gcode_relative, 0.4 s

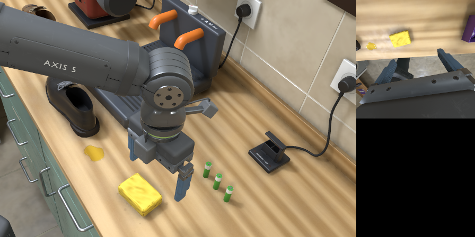R 134 -416 186, 0 0 -100, -56 -83 0, 110. Camera -277 -470 753, 70 5 -71, 17 -98 10

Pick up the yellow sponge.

G91 G1 X20.0 Y13.4 Z-19.1 A-0.2 B0.0 C-27.6 S110.0
